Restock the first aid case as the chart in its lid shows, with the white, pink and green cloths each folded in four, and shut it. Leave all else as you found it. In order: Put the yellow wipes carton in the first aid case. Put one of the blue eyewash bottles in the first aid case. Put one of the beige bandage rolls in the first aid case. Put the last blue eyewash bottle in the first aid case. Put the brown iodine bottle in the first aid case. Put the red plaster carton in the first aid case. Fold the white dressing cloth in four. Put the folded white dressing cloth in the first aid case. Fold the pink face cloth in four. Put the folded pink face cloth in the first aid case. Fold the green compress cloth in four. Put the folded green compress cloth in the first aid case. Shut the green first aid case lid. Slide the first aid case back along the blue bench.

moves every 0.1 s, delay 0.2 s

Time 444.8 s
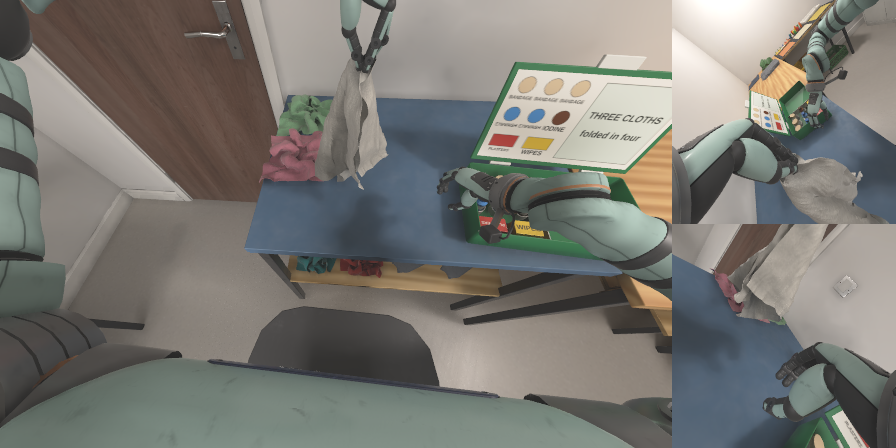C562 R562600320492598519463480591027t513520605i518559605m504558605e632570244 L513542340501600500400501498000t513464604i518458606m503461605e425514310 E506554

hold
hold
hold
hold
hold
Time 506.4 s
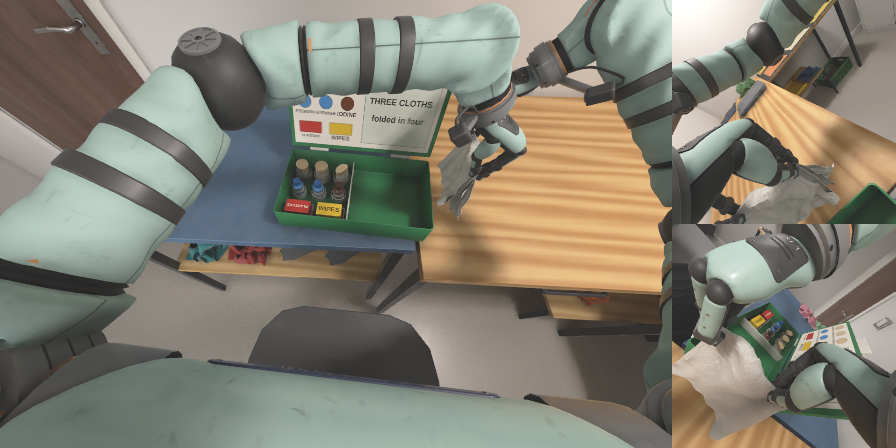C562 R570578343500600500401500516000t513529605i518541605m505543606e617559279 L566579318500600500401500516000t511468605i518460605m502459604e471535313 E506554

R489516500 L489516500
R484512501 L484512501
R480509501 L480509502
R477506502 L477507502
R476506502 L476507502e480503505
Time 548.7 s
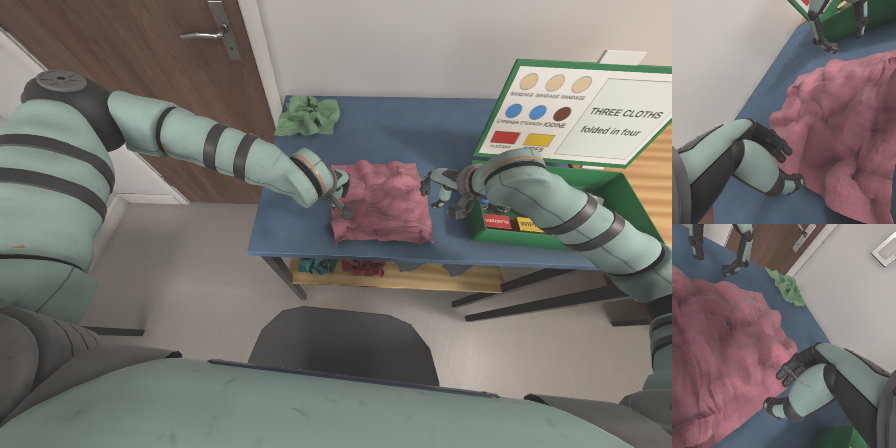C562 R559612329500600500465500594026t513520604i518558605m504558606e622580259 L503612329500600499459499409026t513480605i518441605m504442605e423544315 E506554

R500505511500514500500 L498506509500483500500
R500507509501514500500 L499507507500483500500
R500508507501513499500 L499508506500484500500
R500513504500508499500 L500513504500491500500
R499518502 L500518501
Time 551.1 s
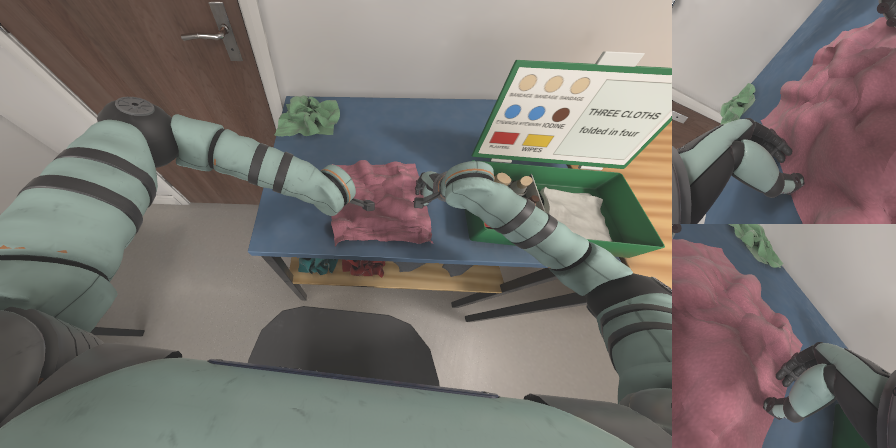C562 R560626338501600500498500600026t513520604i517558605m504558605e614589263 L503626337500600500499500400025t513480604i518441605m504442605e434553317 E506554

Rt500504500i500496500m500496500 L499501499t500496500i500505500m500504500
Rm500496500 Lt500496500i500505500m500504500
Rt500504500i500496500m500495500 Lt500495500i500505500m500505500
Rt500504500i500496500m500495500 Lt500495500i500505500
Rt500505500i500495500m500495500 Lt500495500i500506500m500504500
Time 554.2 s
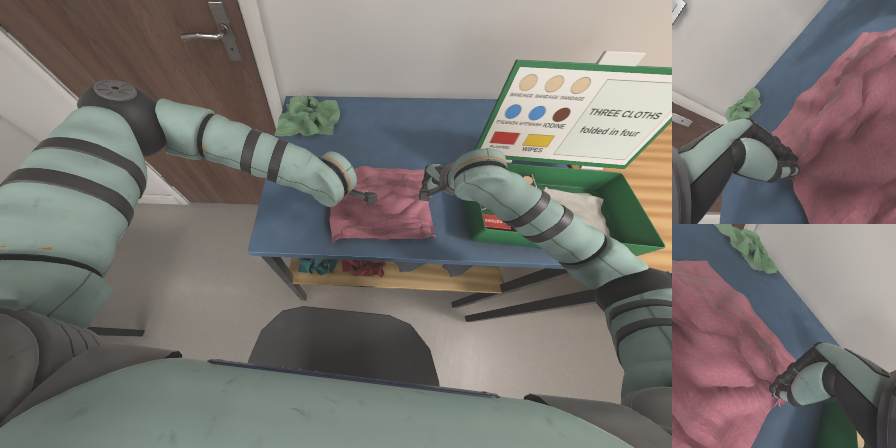C562 R560618337500600499499501600000t510537604i517537604m502541605e615586265 L503618336499600498498498400000t513467605i519456606m504460605e432548317 E506554

L499497499
hold
hold
hold
hold
R499495497 L499495498
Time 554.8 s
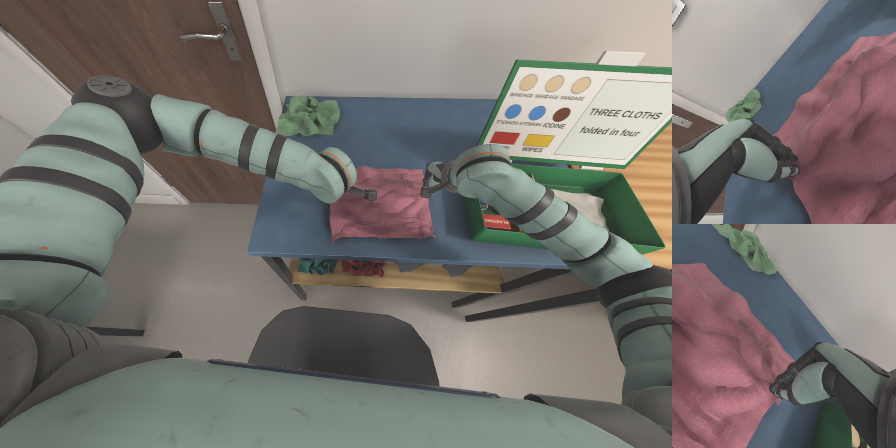C562 R560616336500600498499502600000t511539603i517537604m502542607e615585265 L503617336499600497498497400000t513467605i519456606m504460605e432547317 E506554

R498490494499500500500 L499490496499500500500
R498485492498501500500 L499485494
R498482490498502500500 L499482492498501500500
R498480488498501500500 L499480491497501500500
R498479487497501500500 L499479490497501500500
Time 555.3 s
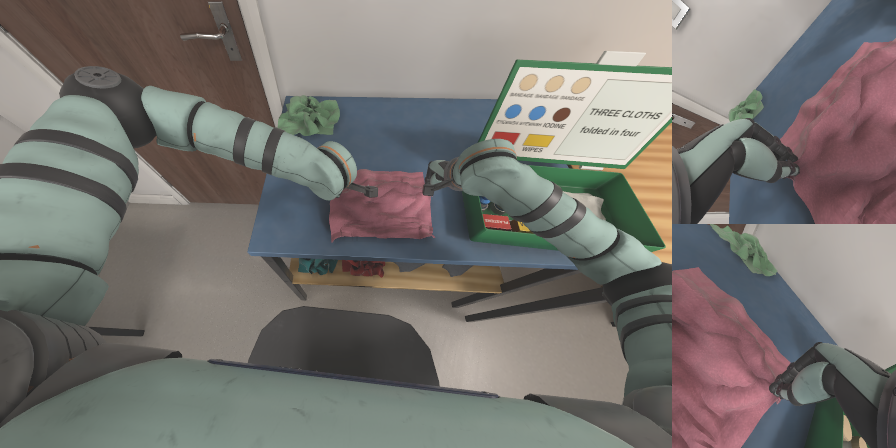C562 R559612334500600496500504600000t511539603i517537604m502542607e616583266 L503612334500600496498496400000t513467605i519456606m504460605e431544317 E506554

R498478487497501500500 L499479489497501500500
R499478487497501500500 L499479489497501500500
R498479486496502500500 L499479489496501500500
R498479486495502500500 L499479489495501500500
R498477486494501500500i497484491 L498477489495501500500
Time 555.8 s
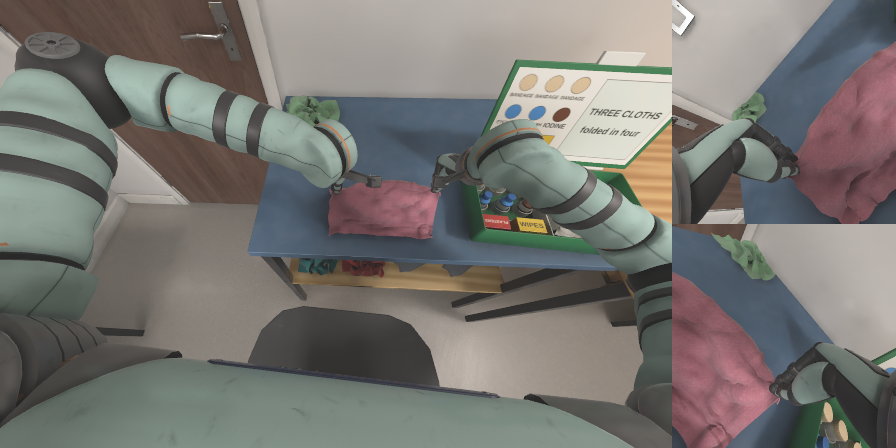C562 R559601327499600491503509600000t511540603i517537604m502542607e619576268 L503601329500600491495491401000t513467605i519456606m504460605e430536316 E506554

R498476485493501500500 L498476488494501500500
R498478484493502500500m503486492 L498478487493501501500
R498481484493502501500 L498481486493502501500
R498487483493501501500 L499487485493502500500
R498494481493501500500 L498495484493501501500
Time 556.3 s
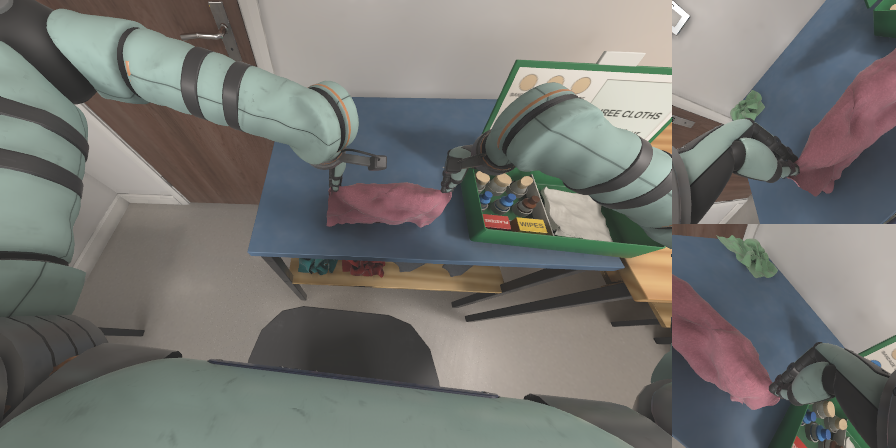C562 R558590319499598480506520598000t511540603i518536603m502542607e622562272 L502590322499598480493480402000t513467605i519456606m505460605e428527315 E506554

R498501480492502500500e501495500 L498502484492501501500
R498508482492502501500 L498508485492502500500
R498515493 L499515495496501500500
R499518505500500500500 L500518505500500500500
R500516512 L501516512502500500500
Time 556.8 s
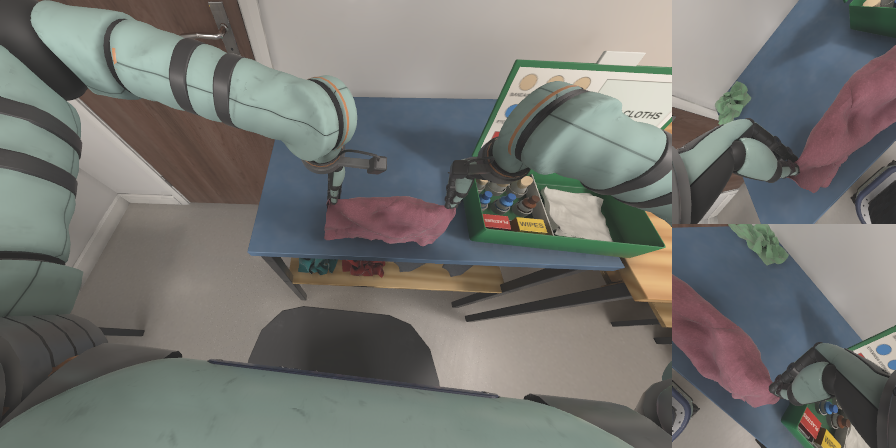C562 R557590309497594467508533594000t511540603i518536603m502542607e623556272 L501590315497594467491467406000t513466605i519456606m505460605e427525314 E506554

R501512516502500500500 L501512516503500500500
R501508519503500500500 L501508520503500500500
R501506521504500499500 L501507521503500499500
R502506522504500499500i497485491e491517504 L501507522503500499500
R501507522503500500500 L501507521503500499500
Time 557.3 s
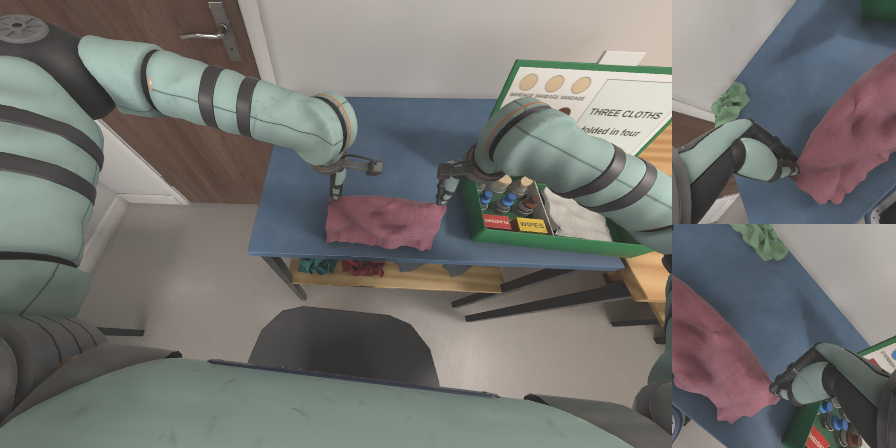C562 R558598318497595470508530595000t511540603i518536603m502542607e621564272 L502598323497595470491470405000t513466605i519456606m505460605e428532315 E506554

R501508521503500500500 L501508521503500500500
R501509520 L501509520503500500500
R501509519502500500500 L501509519
R501510519503500500500 L501510519502500499500
R501511519 L501511518502500500500
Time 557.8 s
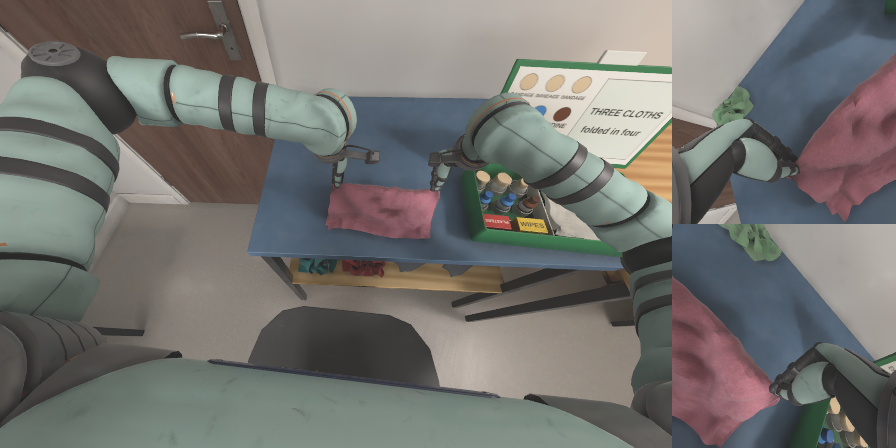C563 R559603330497596474508526596000t511540603i518536603m502542607e616572274 L503603336497597474491474404000t513466605i519456606m505460605e429538316 E506554

R501512518502500499500 L501512518502500500500
R501513517 L501514517
R501514516502500500500 L501514517502500499500
R501514515 L501515516
R501515515502500500500 L501515515502500500500
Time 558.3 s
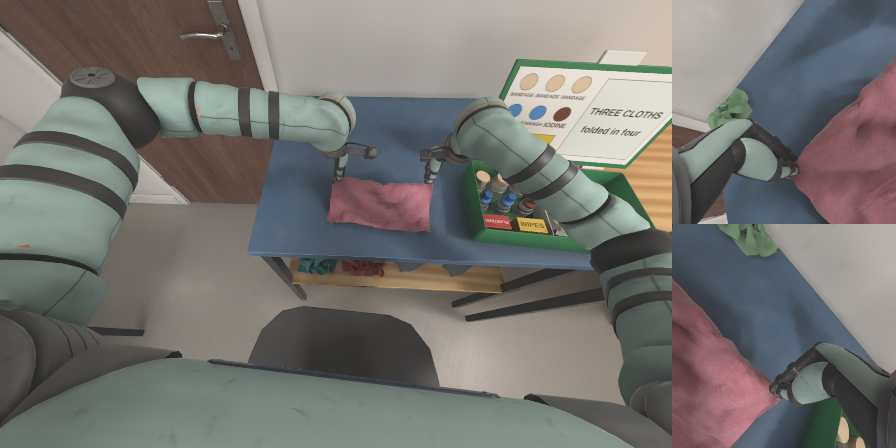C563 R560611341498597476508524597000t511540603i518536603m502542607e611577276 L504611346497597477490476403000t513466605i519456606m505460605e431545317 E506554

R501516515 L501516514502500500500
R500516513502500500500 L501516513
R500514511 L500514511
R500511508 L500511508501500499500
R500507505 L500508506
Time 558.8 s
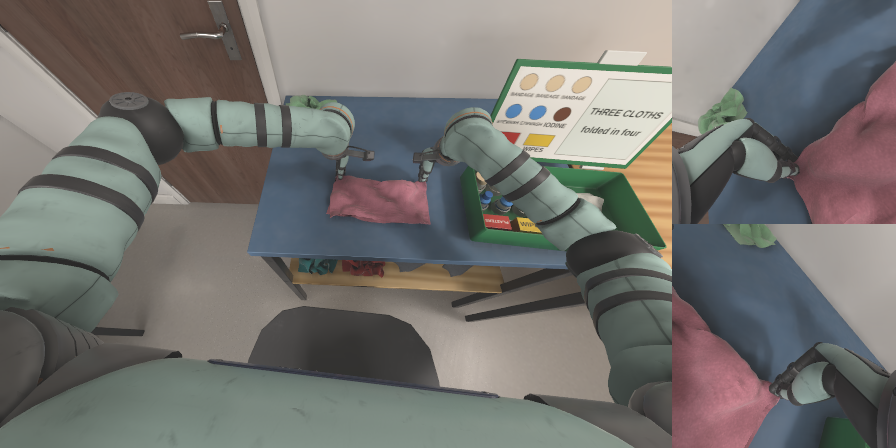C563 R561621349498598479508521597000t511540603i518536603m502542607e606582278 L505621355498598478490478403000t513466605i519456606m505460605e435552317 E506554

R500505503 L500505503501500500500
R500502501 L500502501
hold
hold
hold
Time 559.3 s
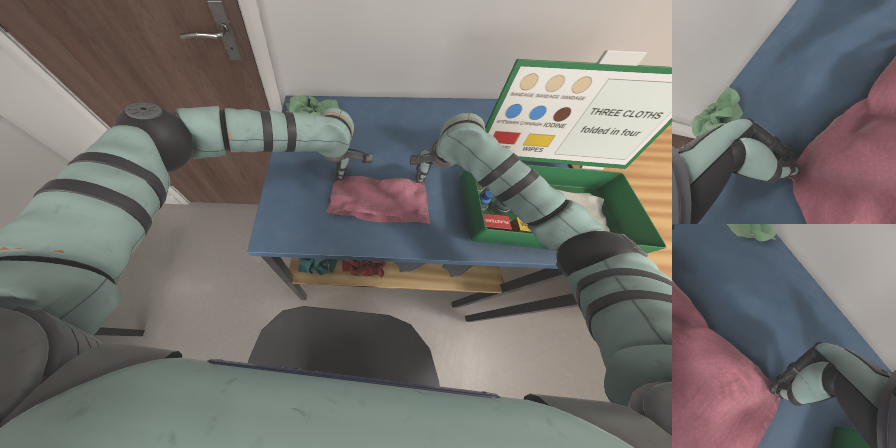C563 R561624352498598479508521597000t511540603i518536603m502542607e604584278 L505625358498598480490479403000t513466605i519456606m505460605e437555316 E506554

Rt505522488i498488493m502489493 Lt503471486i497519491m500506496
R500499500t503506496i500500499m501499496 Lt501487494i498506497m499497499
Rt502488501i501516503m501513500 L499499500t500506499i499490500m499486501
R499498500t502480502i501517502m501514499 Lt499513499i499487500m499487500
Rt503479502i500515501 Lt499516500i500484500m499484501
Rt501488501i499510500m500507499 Lt499511500i500491499m499491500
Rm500503499 Lt500504500m500496500
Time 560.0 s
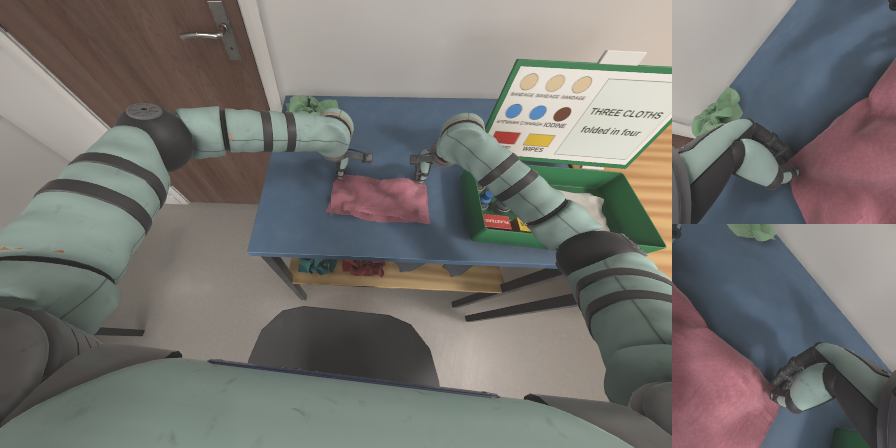C563 R561625352498598479508521597011t512528604i519550606m503553606e604584278 L505625358498598480490480403012t513472604i518447606m504448605e437556316 E506554

hold
Li500501500
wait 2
R500498500 L500498500
R500498502 L500498501
R500498502 L500497502
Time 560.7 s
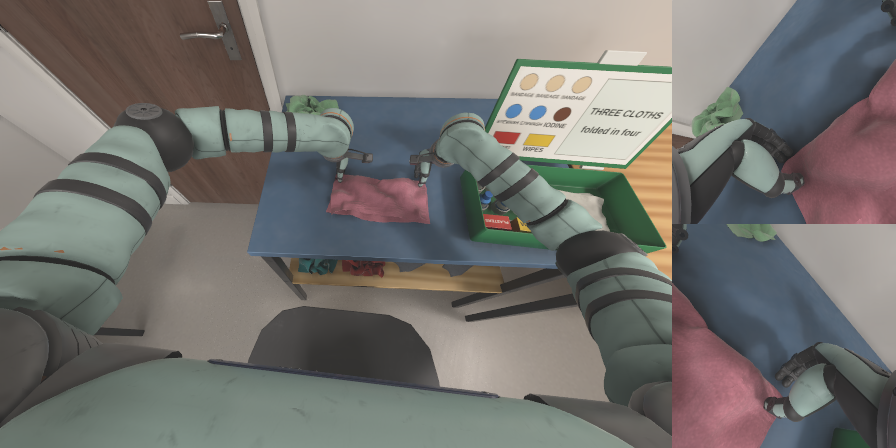C563 R561624353498598479508521597025t513520604i518557605m503558605e604584278 L505625358498598480490480403025t513479604i518442605m504442605e437556316 E506554

R500497502 L499497503
R499496502 L499497503
R499495502 L500495502
R500494501 L500493500
R500492500 L500492499
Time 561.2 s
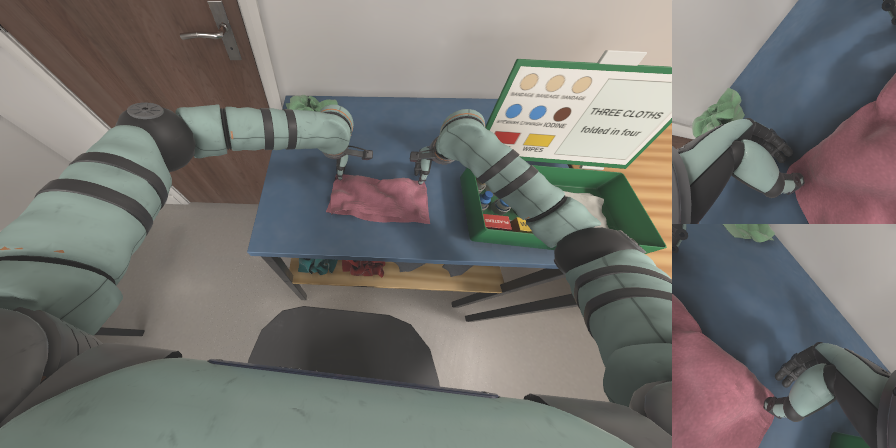C563 R561624354498598479508521597025t513520604i518557605m503558605e603583279 L505624360498598480490479403025t513479604i518442605m504442605e437555316 E506554

R499489498 L500489498
R499486496 L499486497
R499484494e501498500 L498485495
R499486495 L499487494
hold
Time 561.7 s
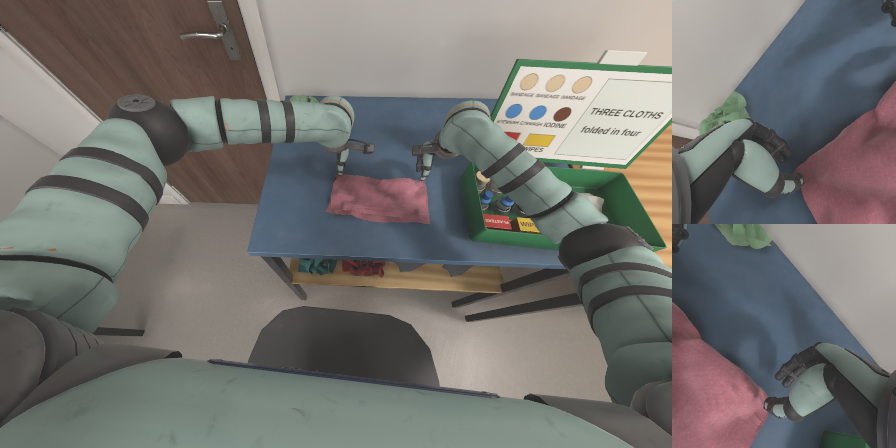C563 R561619354498598479508521598025t513520604i518557605m503558605e604581280 L505619359498598480490480403025t513479604i518442605m504442605e437553317 E506554

hold
R500499499
L499498499
R499497499501498500500 L499497497500502500500
R497495499501495500500 L500495495501505499500
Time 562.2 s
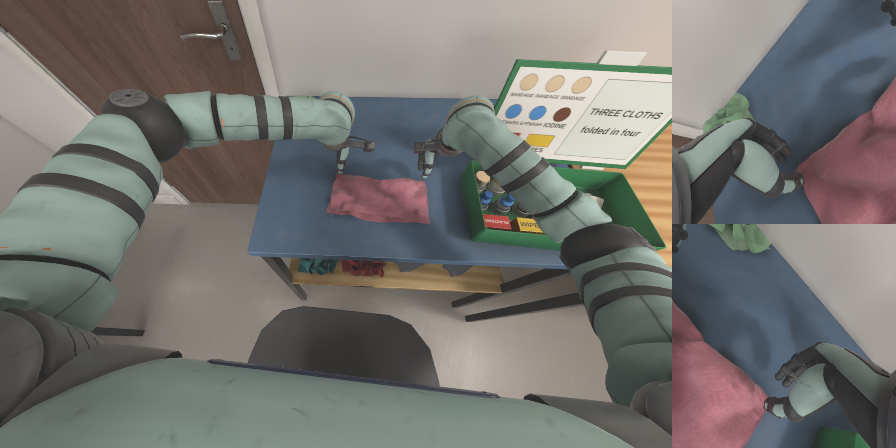C563 R561617353498598479508521597025t513520604i518557605m503558605e604581280 L505617358498598480490480403025t513479604i518442605m504442605e436551317 E506554

R496494498501491500500i500501500m500501500 L502494493501509499500m500499500
R495492498502488500500 L503493490501513499500
R493492499502485501500t500499500 L503492488502515499500t500501500i500499500
R492491499502483501500i500501500 L504491488502517499500
R492491499503482501500i500501500m500501500 L506492487502518499500m500499500
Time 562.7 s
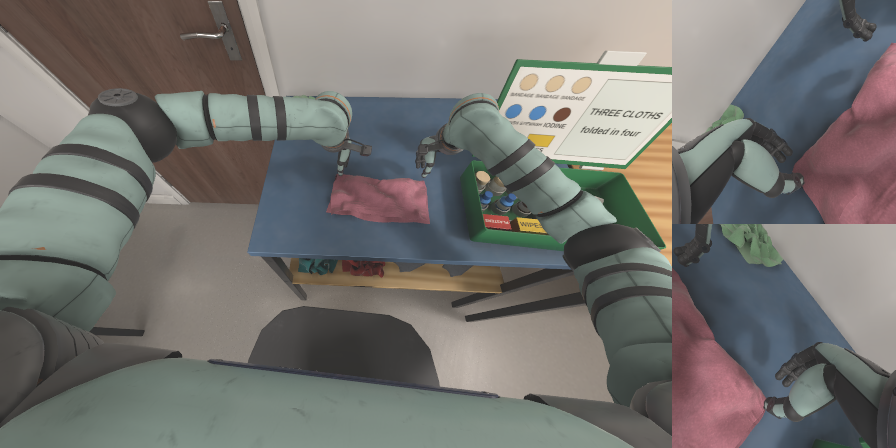C562 R559614353501598482492518598025t513520604i518558605m503558605e605580280 L506615355496598482474481405025t513479604i518442605m504441605e433551316 E506554

R491492499503482501500 L506493486502518499500t500501500i500499500
R491494498502483500500t500499500i500501500m500501500 L506493486502518499500t500501500i500499500
R491494498502483500500 L507494486502518499500
R490495498503482501500t500499500i500501500m500501500 L507495485502518499500t500501500i500499500m500499500
R490496498503482501500t500499500i500501500 L507496485502518498500
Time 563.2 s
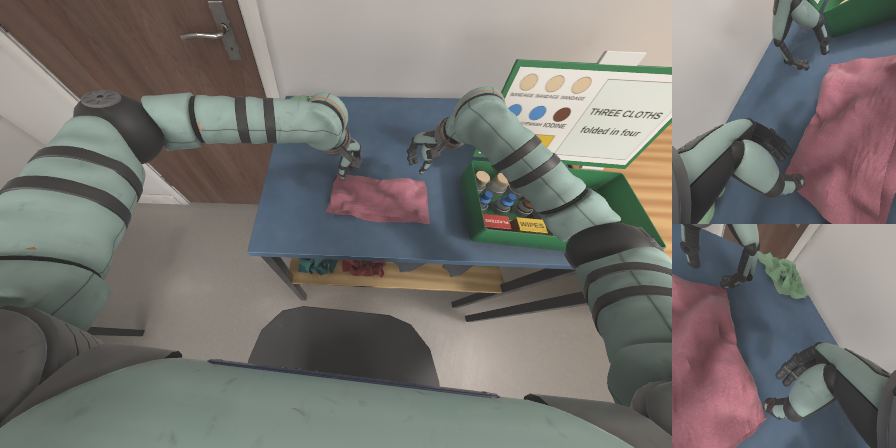C562 R555611353505599487460514591028t513519604i518559606m503560605e605580280 L510611348492599488443486419027t513481604i518441605m504440605e429551316 E506554

R489497498502482501500t500498500i500502500m500501500 L508497486501518498500t500502500i500498500m500498500
R489498498501482502500m500501500 L508498486501518498500
R489499498501483502500t500498500i500502500m500502500 L509499485501518498500t500502500i500498500
R488499498502482502500 L510499485501518498500
R488499497501482502500t500498500i500501500m500502500 L511499485501518498500t500502500i500499500m500498500
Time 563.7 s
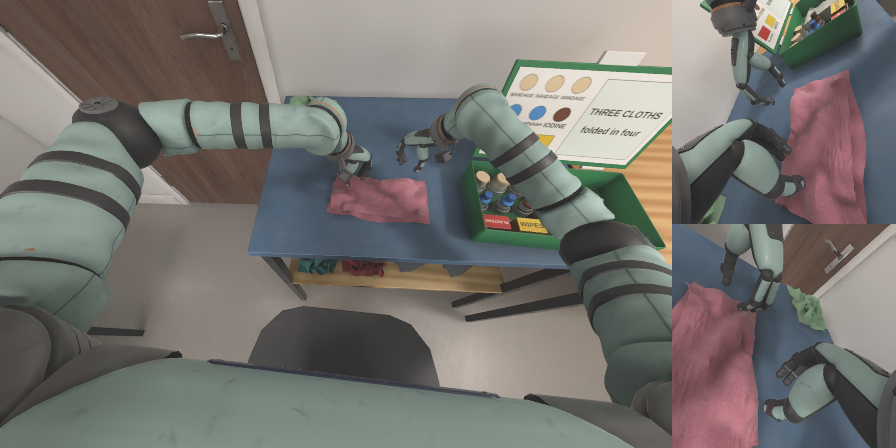C562 R549610353506600493431509572031t512518604i518561606m503561605e604580281 L514610341492600494419491443031t512482604i518439605m504439605e427552315 E506554

R487500497501482502500i500501500 L511500485500518497500i500499500
R486500497501482502500t500498500i500502500m500502500 L512501485500518497500t500502500i500498500
R486501496501482502500m500501500 L513502485500517497500
R486502496501483502500t500498500i500502500m500502500 L513502484501517498500t500502500i500498500m500498500
R485502496501482503500 L514502484501518498500
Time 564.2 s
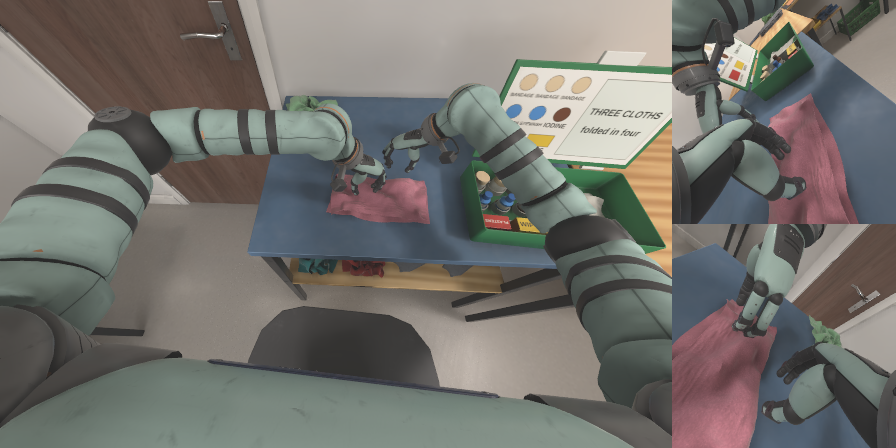C562 R542611352504600497410505544035t512516604i518563606m503564605e599581284 L521611333496600498404495474035t512484604i518437605m504437605e429556315 E506554

R486502496501483502500i500501500 L514502485500517498500t500502500i500499500
R487502496501486502500 L512502487500514498500
R490502497501490501500t501499500i500501500m500501500 L509502490501511498500i500499500
R493501497501493501500 L506501493501508498500
R496500498500496500500 L503500495500504499500
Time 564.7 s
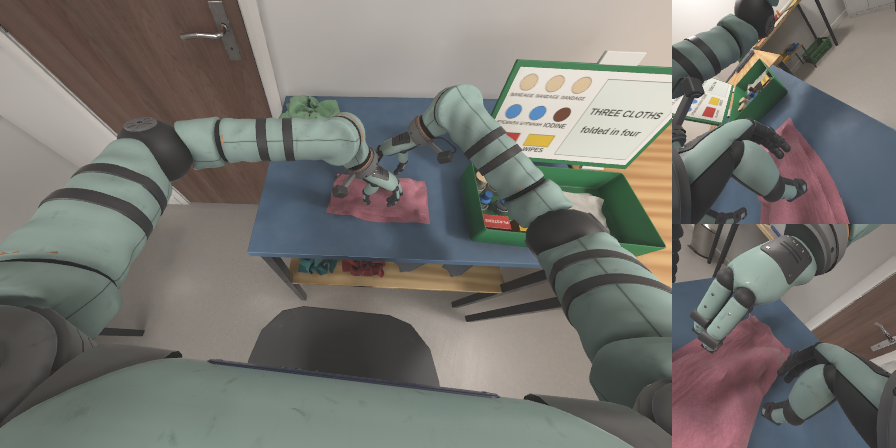C563 R535613351500600500401500515038t512514604i518565606m503565605e593581287 L528613326499600499400499504039t512486604i518435605m504435605e434560315 E506554

R498499499500498500500t500499500
hold
hold
R499503498500501500500 L499503499
R499508497500502500500 L499508499500501500500
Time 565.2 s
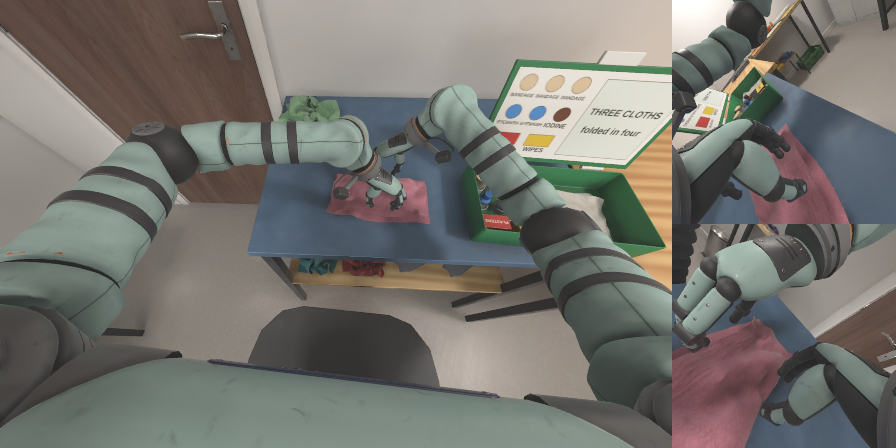C562 R533614350500600500400500509040t513513604i518566606m503566605e591582288 L530614325500600500400500509039t512487604i518435605m504435605e436562315 E506554

R500512497500502499500 L499513500
R500515498500502499500e494511496 L498516500501501501500
R500515499 L498516499
R500513499500501500500 L499514499500501500500
R499509499 L500509499
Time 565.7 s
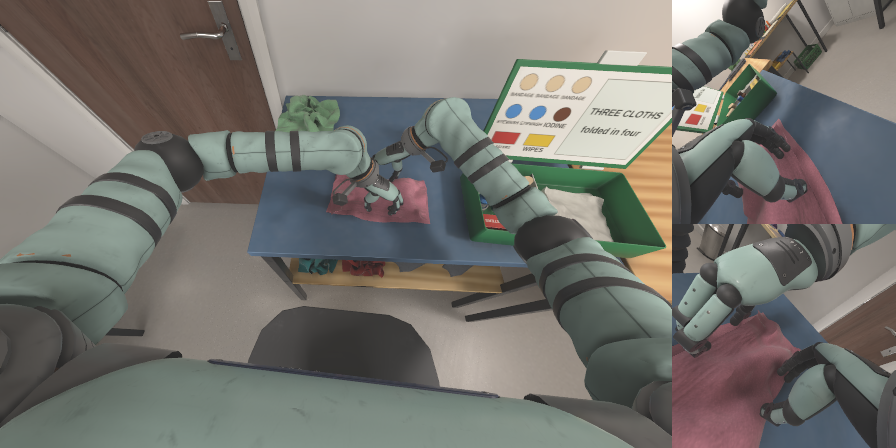C563 R533620350500600500401500512040t513513604i518566606m503566605e590585286 L529620325499600500401499511039t512487604i518435605m504435605e436565314 E506554

R499506498 L500506499
hold
R500500499
hold
hold
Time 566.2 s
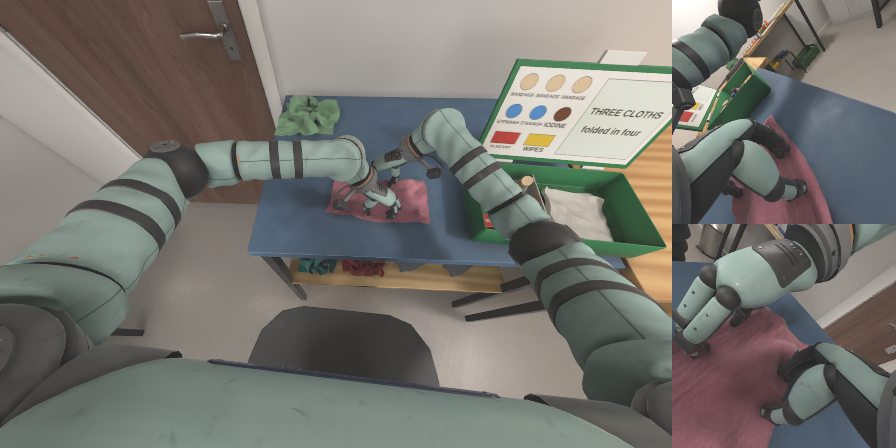C563 R533625350500600500401500513040t513513604i518566606m503566605e589588285 L529625325499600500401499512039t512487604i518435605m504435605e437569313 E506554

hold
R500499499 L500500498
R500501499
R500502499 L499500499
R499502499
L499500499
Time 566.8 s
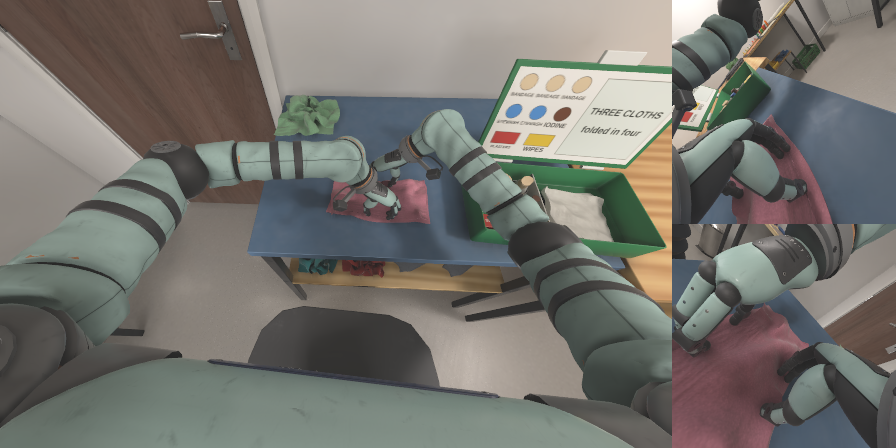C563 R533625350500600500401500513040t513513604i518566606m503566605e589588285 L529625325499600500401499512039t512487604i518435605m504435605e437569313 E506554

L500501499m500499500
Lt501501500m500499501
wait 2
Rt500505500i500495500m500495500 Lt501495500i500505500m500504500
R500502499
Ri500495500 L499501500m500504500
Rt500504500i500495500m500495500 Lt500496500i500505500m500504500
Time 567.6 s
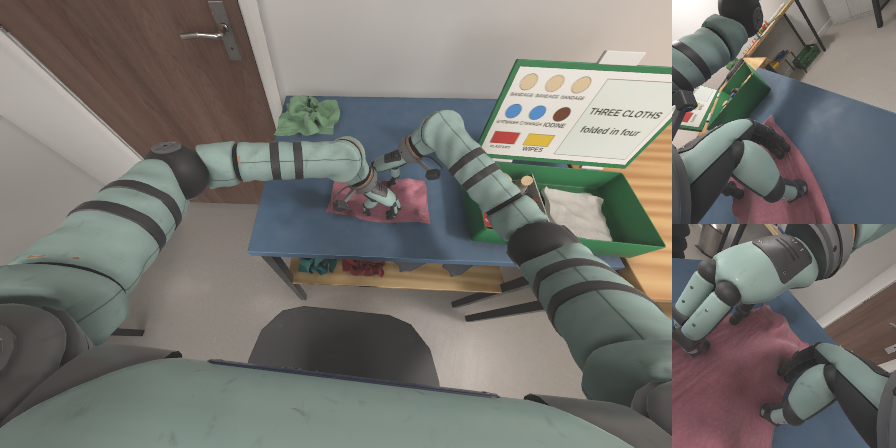C562 R533626350500600500401500513039t513513604i518565605m503565605e589588285 L529625325500600500401500511039t512487604i518435605m504436605e437569313 E506554

R501501499t500504500i500494500m500495500 Lt500496500m500504500
Rt500504500m500495500 Li500505500m500504501
R500502499t500505500i500494500m500495500 L500501499t500496500i500505500m500504501
Rt500505500i500494500m500495500 Lt500496500i500505500m500504500
Rt500505500i500494500m500495500 Lt500496500i500505500m500504500
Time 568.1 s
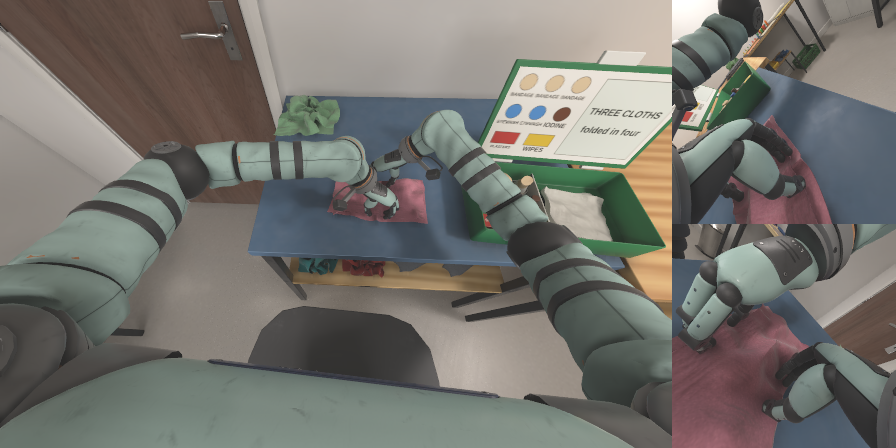C562 R533625350500600500401500513028t513518605i518558606m503558605e589588285 L529625325499600500401499511028t513482604i518442605m504442605e437569313 E506554

R501502499t500505500i500493500m500495500 Lt500496500i500505500m500504500
Rt500506500i500493500m500494500 Lt500495500i500505500m500504501
Rt500506500i500493500m500494500 Lt500495500i500505500m500504501
Rt500507500i500493499m500494500 Lt500495500i500506500m500504500
R501502499t500507500i500497499m500494500 Lt500495500i500506500m500505500
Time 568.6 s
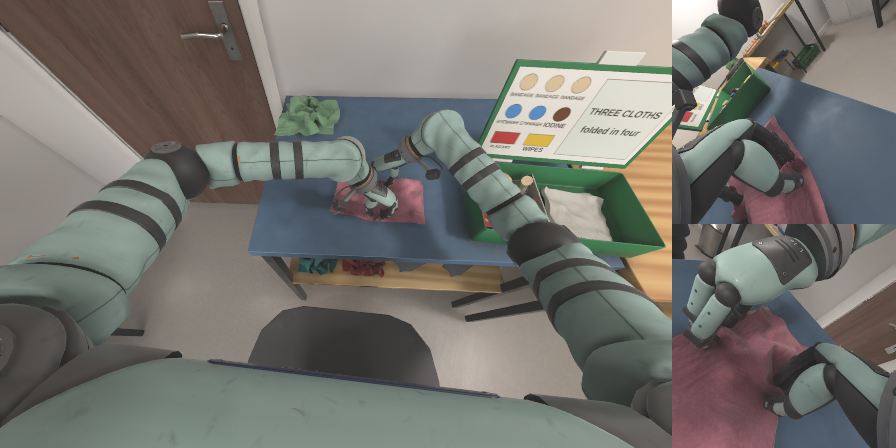C562 R533625350500600500401500513017t513522605i518552606m503551606e589588285 L529625325499600500401499511017t512478604i518449605m504448605e437569313 E506554

Rt500508499m500494499 Lt500495500i500506500m500505500
Rt500509499m500494499 Lt501494500i500507499
Rt500503499m500493499 Lt501493500i500507498m500505500
Rt500504499i500499500m501497499 Lt501497499m500505500
Rt501515495i499491497m501495497 Lm500505500
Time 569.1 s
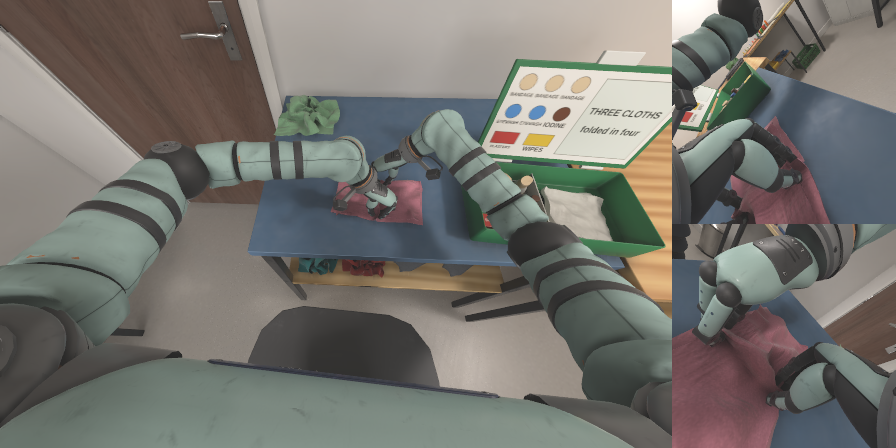C562 R533625350500600500401500513006t513527605i518548606m503545606e589588285 L529625325499600500401499511007t512475605i518456606m504454605e437569313 E506554

Rt503527489i499484493m501492495 Lt501489497i499504498m500502499
Rt504533484i498481491m501489494 L499501499t502477493i498510495m500504497
Lt504467487i497517492m500507496
Ri495485492 Lt504467484i498518490m501508495
Ri497484492 Lt505469485i498519490
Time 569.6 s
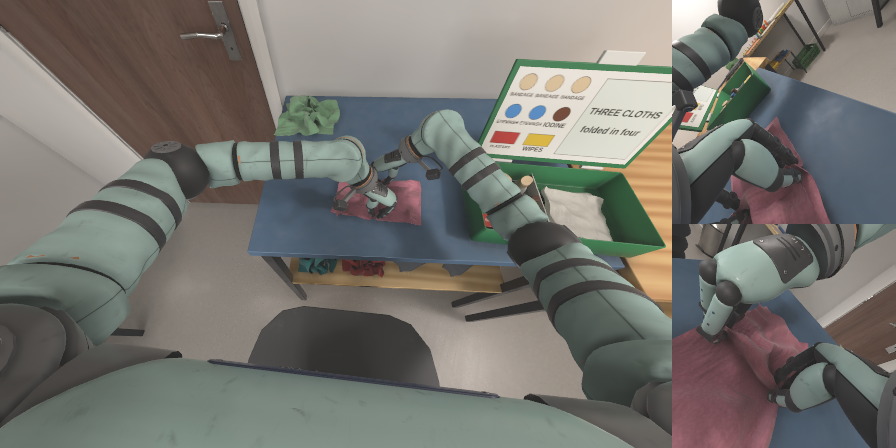C562 R533626350500600500401500513000t513530605i521543604m503542605e589588285 L529625325499600500401499512001t512473605i518460605m504458605e437569313 E506554

hold
Ri498483491 L500501499
hold
Rt504531485 Lm498508496
hold
R500500499m502489494 L500499499
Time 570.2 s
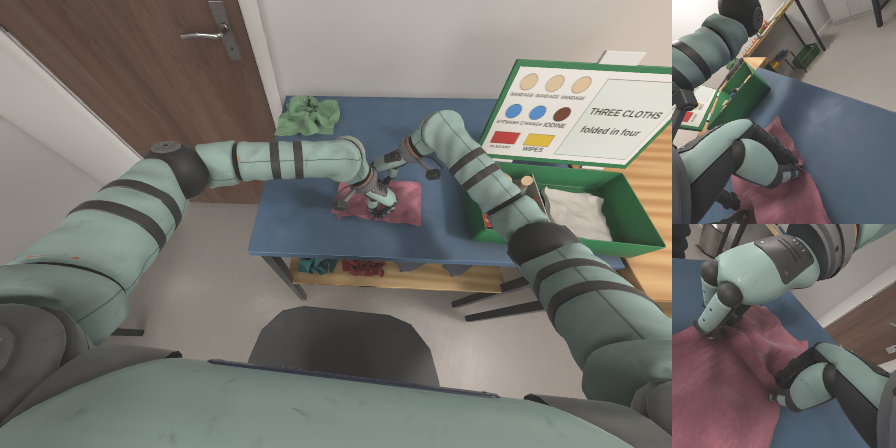C562 R533626350500600500401500513000t512531605i518543605m502542605e589588285 L529625325499600500401499511000t512470605i518460605m506458604e437569313 E506554

R500496499 L500496499
R500492499 L500492499
R500487499 L499488499
R500483499 L499484499
R499481499 L500482498
